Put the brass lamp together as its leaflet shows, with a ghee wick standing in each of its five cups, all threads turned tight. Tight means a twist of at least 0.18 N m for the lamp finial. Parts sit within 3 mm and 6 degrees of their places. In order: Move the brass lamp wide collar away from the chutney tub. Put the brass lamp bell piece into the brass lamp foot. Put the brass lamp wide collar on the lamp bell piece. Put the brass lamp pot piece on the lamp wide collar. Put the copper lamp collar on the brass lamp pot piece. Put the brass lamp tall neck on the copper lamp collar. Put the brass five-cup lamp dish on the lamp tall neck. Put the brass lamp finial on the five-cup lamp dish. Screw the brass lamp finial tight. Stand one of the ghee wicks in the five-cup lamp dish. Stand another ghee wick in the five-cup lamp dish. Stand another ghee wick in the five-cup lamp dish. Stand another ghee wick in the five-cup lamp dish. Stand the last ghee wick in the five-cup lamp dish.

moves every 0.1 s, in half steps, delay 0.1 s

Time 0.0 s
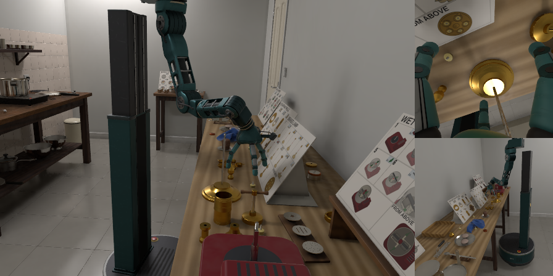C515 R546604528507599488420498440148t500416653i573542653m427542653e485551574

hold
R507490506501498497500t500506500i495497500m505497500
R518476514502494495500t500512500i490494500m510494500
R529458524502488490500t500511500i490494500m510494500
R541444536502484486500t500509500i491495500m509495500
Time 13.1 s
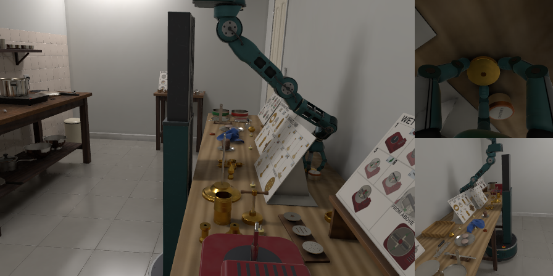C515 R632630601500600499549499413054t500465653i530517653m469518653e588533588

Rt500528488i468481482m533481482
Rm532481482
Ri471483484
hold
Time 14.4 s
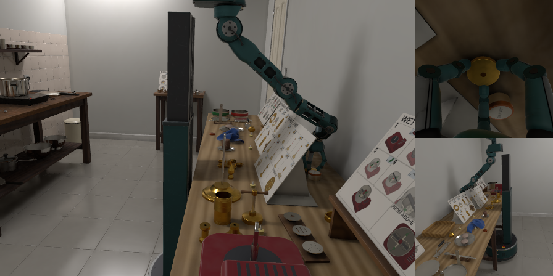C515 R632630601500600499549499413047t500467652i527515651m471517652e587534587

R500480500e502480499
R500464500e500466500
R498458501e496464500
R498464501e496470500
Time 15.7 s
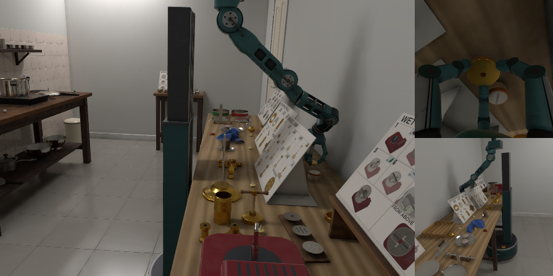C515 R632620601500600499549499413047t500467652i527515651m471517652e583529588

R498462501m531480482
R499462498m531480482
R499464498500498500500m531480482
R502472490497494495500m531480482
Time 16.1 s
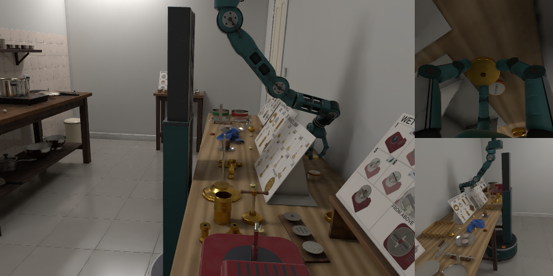C515 R632612601500600499549499413047t500467652i527515651m471517652e577534588

R507482477495486489500m531480482
R510488464492478484500m531480482
R513492458489474481500m531480482
R514492456488472479500m531480482
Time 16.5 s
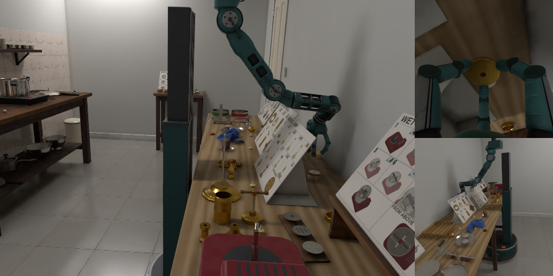C515 R634608596510599495559490420047t500467652i526515651m471516652e573537587

R515490457488470479500m531480482
R514488460486470480500m531480482
R514486460485470483500m531479482
R514482460485470483500i472484485m531479482
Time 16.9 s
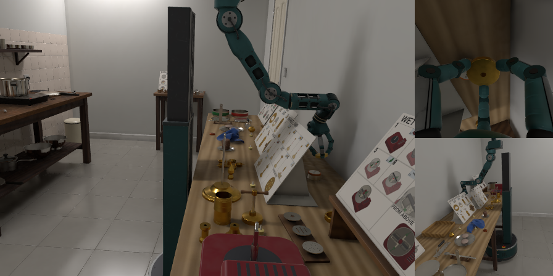C515 R638606586527596490572473437047t500467652i526515651m471516652e569540585

R515480462486470485500m531479482
R514478464484470485500m531479482
R512476465482470486500m531479482
R510474466482470486500m531479482
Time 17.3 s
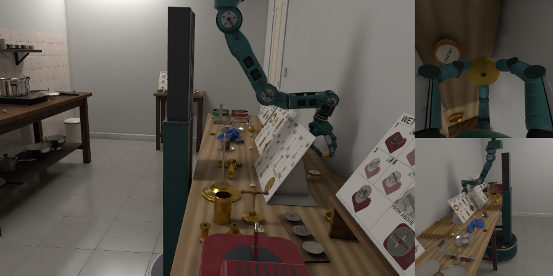C515 R642602578541590488581458459047t500467652i527515651m471516652e566542584

R511470468483470488500m531479482
R512468470482468491500m531479482
R510466471480468492500m531479482
R507464472479470492500m530479482
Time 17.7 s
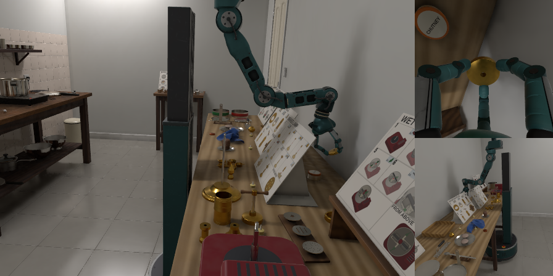C515 R645595570551585488584447485047t500467652i527515651m472516652e564543583

R506462475480470494500m530479482
R506460475480470494500m530479482
R506460475479470497500m530479482
R503460479479470499500m530479482
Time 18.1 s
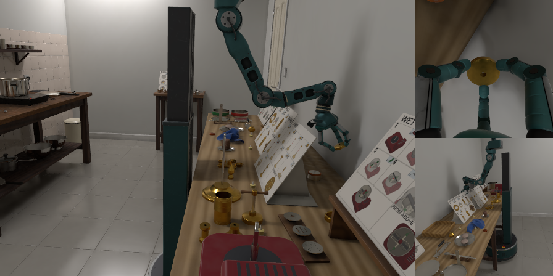C515 R646587565558581488581444513047t500467652i527515651m472516652e563544583

R502458481478470500500m530479482
R499458480476470500500m530479482
R499458483477470502500m530479482
R495458485478470504500m530479482
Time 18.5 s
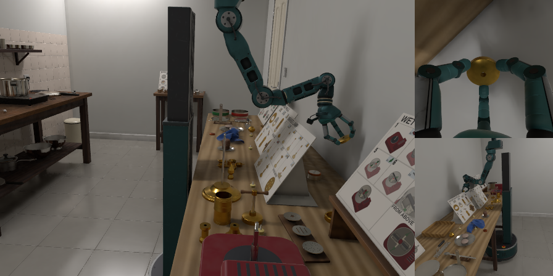C515 R647578560560579488575449541047t500467652i527515651m472516652e563544583

R496458487478472506500m530478482
R495460489477472507500m530478482
R491460491476472509500m530478482
R489462492477474511500m530478482
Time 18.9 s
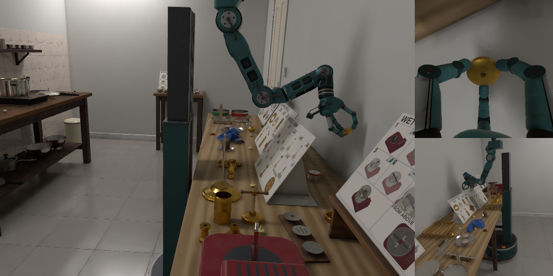C515 R645569557559580488565461565047t500467652i527515651m472516652e563543584

R488462493477474511500m530478482
R486464493477474513500m530478482
R481468493476474516500m530478482
R480470492477476517500m530478482
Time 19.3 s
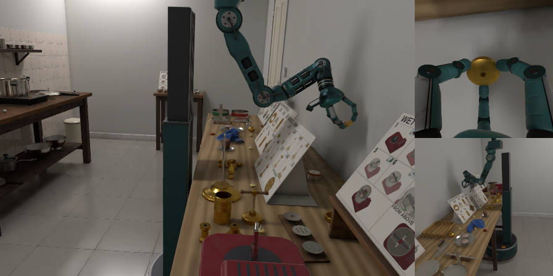C515 R642561556553583485553480582047t500467652i527515651m472516652e564543585

R479472492478478519500m530478482
R476474491476478520500m530478482
R472476489477478522500m530478482
R470476483479482521500m530478482
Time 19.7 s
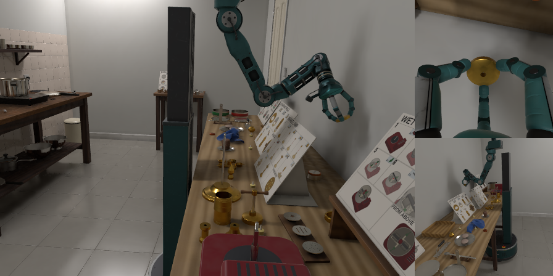C515 R637556553543588479539503592047t500467652i527515651m472516652e565543586

R467474478478484519500m530478482
R470476474480488514500m530478482
R478476473484492508500i472484486m530478482
R487484482490498502500m530478482
